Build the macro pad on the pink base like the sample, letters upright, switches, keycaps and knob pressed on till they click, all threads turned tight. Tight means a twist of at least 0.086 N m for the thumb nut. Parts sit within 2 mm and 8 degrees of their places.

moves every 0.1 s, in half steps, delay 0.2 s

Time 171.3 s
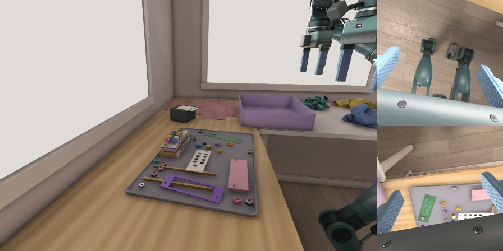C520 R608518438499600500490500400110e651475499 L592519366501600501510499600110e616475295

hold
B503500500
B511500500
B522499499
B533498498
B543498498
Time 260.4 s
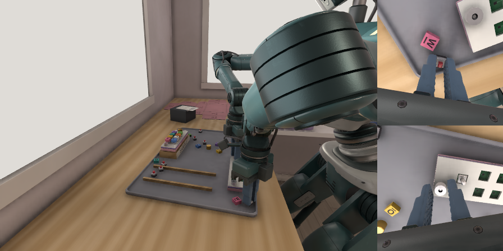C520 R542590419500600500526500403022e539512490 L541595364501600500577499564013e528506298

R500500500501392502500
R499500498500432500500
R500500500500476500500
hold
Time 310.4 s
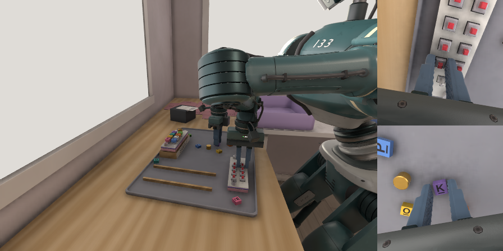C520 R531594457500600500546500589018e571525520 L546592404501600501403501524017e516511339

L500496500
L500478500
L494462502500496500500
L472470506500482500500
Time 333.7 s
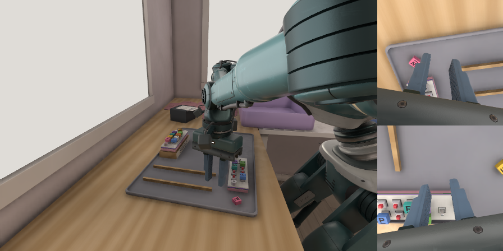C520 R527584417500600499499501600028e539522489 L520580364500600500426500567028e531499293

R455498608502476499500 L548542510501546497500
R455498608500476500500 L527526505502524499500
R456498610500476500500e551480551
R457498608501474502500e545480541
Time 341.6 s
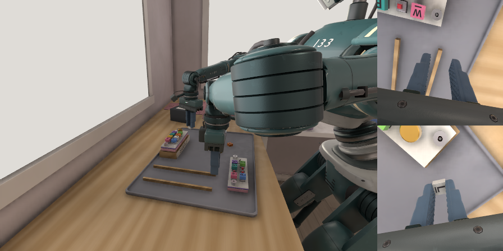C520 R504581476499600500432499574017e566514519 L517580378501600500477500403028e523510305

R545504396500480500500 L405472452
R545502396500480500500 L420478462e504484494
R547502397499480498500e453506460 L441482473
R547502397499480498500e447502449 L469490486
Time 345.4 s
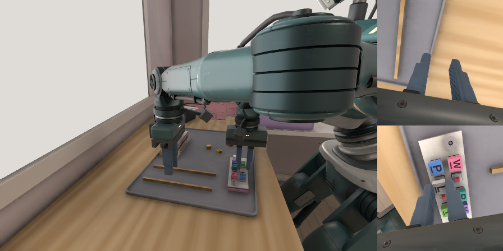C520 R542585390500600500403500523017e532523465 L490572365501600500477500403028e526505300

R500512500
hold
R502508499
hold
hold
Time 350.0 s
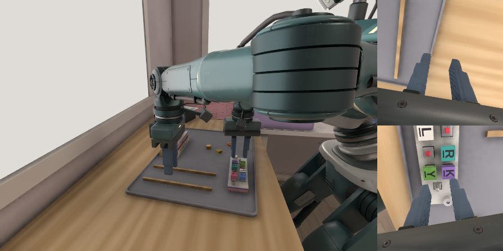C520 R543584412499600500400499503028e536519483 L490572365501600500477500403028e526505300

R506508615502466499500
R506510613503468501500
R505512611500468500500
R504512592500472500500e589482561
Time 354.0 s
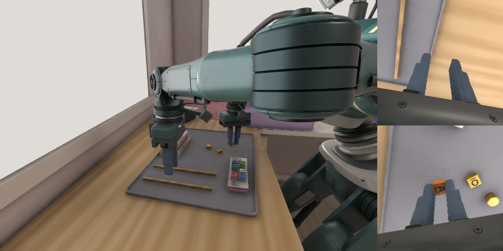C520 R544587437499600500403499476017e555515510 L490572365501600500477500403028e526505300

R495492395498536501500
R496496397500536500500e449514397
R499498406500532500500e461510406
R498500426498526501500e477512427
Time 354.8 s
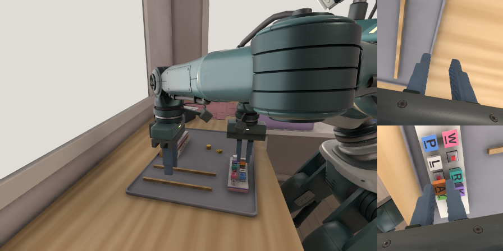C520 R544583397500600500403500523017e533521472 L490572365501600500477500403028e526505300

hold
hold
hold
R497502499
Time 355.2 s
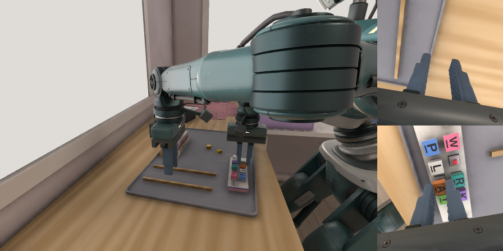C520 R544585397500600500403500524017e533522471 L490572365501600500477500403028e526505300

hold
R499502498
R500504500498500501500
R500508500
R500508500
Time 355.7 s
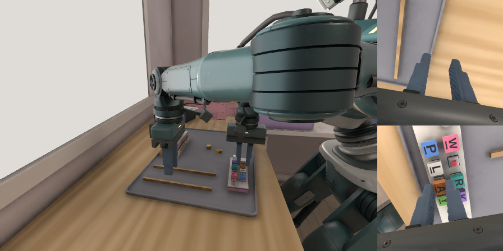C520 R543585397500600500403500524017e533522471 L490572365501600500477500403028e526505300

hold
R500502500
hold
hold
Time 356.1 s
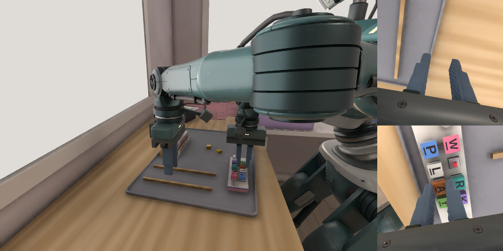C520 R543587397499600500403500524017e533523471 L490572365501600500477500403028e526505300

R500500500500500500510
R500500500500500500505
hold
hold
hold
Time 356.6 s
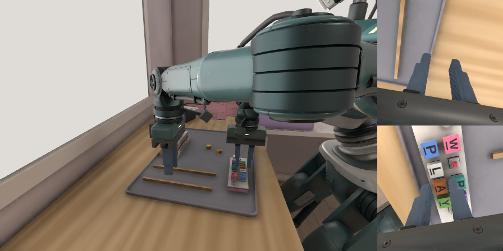C520 R543587397499600500403499524022e533523471 L490572365501600500477500403028e526505300

R500494500
R501490502
R501492502502500499500
hold
hold
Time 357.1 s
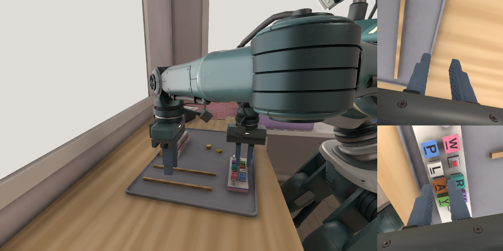C520 R543585397499600499403499524022e533523472 L490572365501600500477500403028e526505300

hold
R500500500500500500487
hold
hold
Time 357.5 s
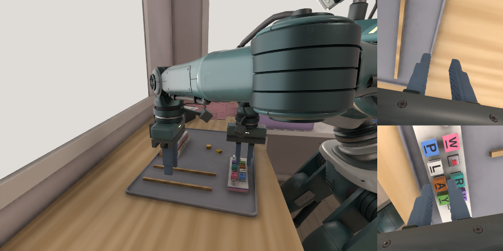C520 R543585397500600500403500524022e533522471 L490572365501600500477500403028e526505300

hold
R500504500
R500512500
R500518500
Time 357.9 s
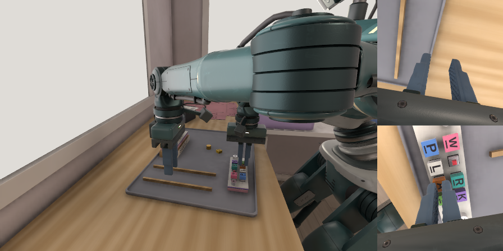C520 R543585397500600500403500524007e533522471 L490572365501600500477500403028e526505300

R500520500
R500522500
hold
R500522500
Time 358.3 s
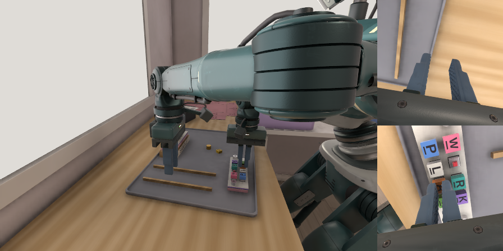C520 R543587397499600500403499523007e533523471 L490571365501600500477500403028e526505300

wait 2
R500504500
R499490503499498498500
R493486522498488501500
R487488545498476501521
R479496570500462500500
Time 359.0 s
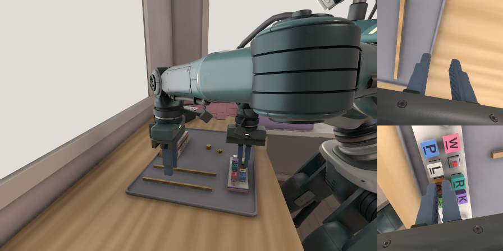C520 R543586397500600500403500523007e533523471 L490572365501600500477500403028e526505300

R474500586500452500500
R473502593500450500500
R473504593500448500500
R473510593500448500500
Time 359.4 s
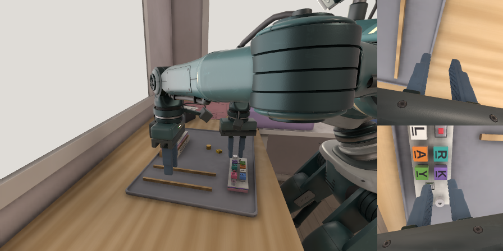C520 R539585412500600500400500496027e538519487 L490572365501600500477500403028e526505300

R474514591500450500500
R479516576502458499500
R485516557503468501500
R490510529501482502500
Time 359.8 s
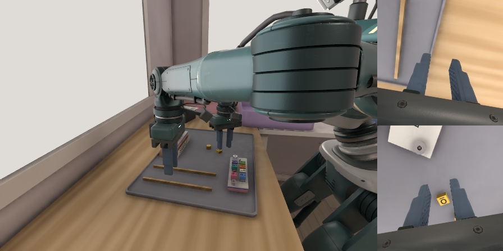C520 R533586432500600499409499458028e549515505 L490572365501600500477500403028e526505300

R496502508500494500500
R500500500
hold
R500502500
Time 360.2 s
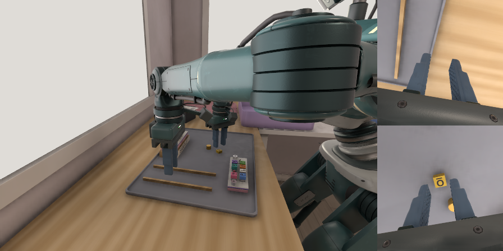C520 R531589440499600500417499445028e554515509 L490572365501600500477500403028e526505300

R500518500e497502497
R500532500
R500526500
R500514500500500500471
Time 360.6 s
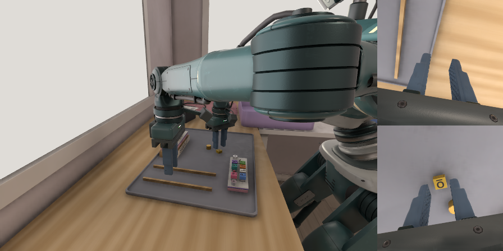C520 R530591440500600500416500445028e554515509 L490571365501600500477500403028e526505300

R500506500
hold
hold
R500500500
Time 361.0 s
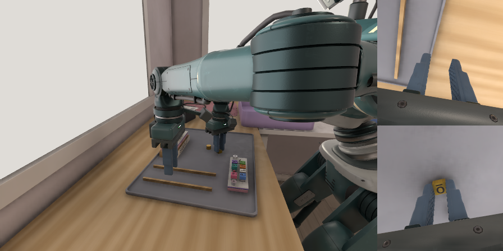C520 R530594440500600500416500445017e553517508 L490572365501600500477500403028e526505300

R500494500
R500486496500498500500
R504472475500488500500
R505462449500478500500
R508458423500466500500
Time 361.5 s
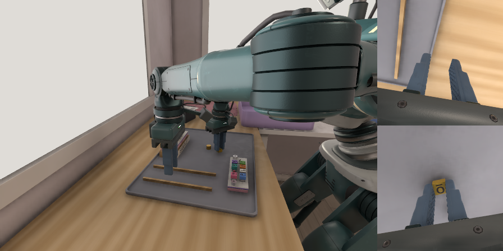C520 R531592439500600500417500444017e553516508 L490572365501600500477500403028e526505300

R509462405500456500500
R510476396500452500500
R510492396500454500500e445496403
R510498396498454501500
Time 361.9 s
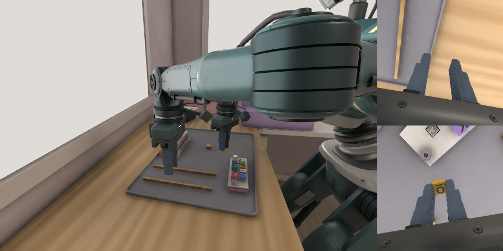C520 R532583421499600500437500422017e543513497 L490572365501600500477500403028e526505300

R509500398498454501500
R508500414499462498500
R507502438499472498500
R503508467498484501500
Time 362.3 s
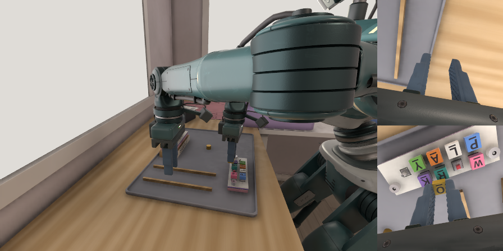C520 R535583398500600500467500406017e533513475 L490572365501600500477500403028e526505300

R501514491
hold
hold
hold
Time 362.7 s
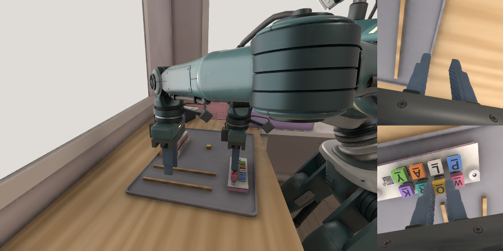C520 R536585392500600500477500403017e531515466 L490572365501600500477500403028e526505300

R500502500
R500506500
R500508500
R500508500
R500506500
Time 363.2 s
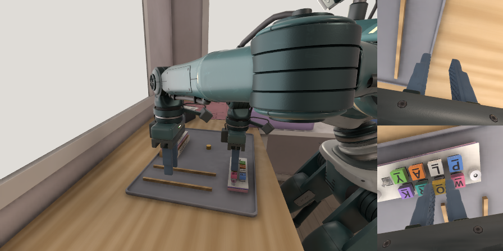C520 R536586392500600500477500403017e531515466 L490572365501600500477500403028e526505300

hold
hold
R500500500500500500510
R500500500500500500505
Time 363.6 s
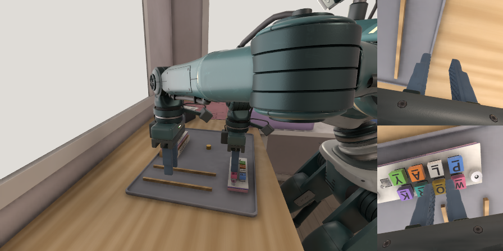C520 R536587392500600500477500403017e531516466 L490572365501600500477500403028e526505300

hold
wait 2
R500494500
R500490500
R500492500
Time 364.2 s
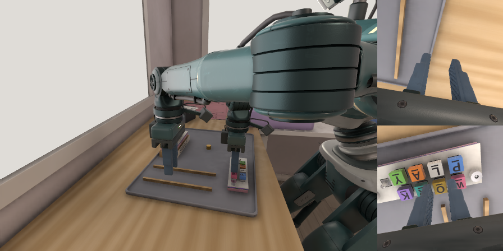C520 R536586392500600500477500403022e531516466 L490572365501600500477500403028e526505300

hold
hold
R500500500500500500487
hold
hold
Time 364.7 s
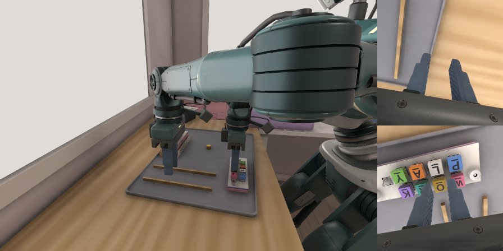C520 R536585392500600500477500403022e531515466 L490572365501600500477500403028e526505300

hold
hold
R500508500
R500516500
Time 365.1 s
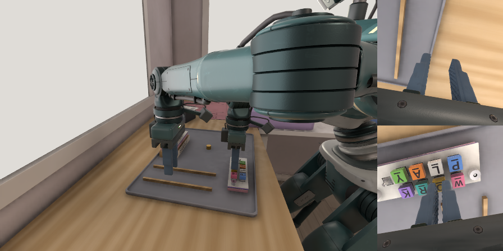C520 R536585392500600500477500403007e531515466 L490572365501600500477500403028e526505300

R500520500
R500522500
R500522500
hold
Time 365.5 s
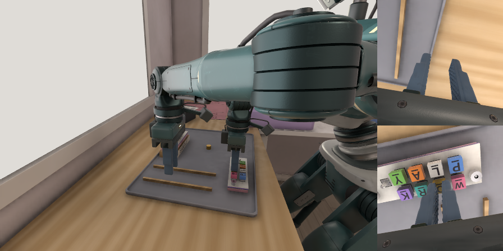C520 R536587392499600499477499403007e531516466 L490571365501600500477500403028e526505300

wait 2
R500504500
R498490505500504500500
R494486524500518500500
R488488547500534500523
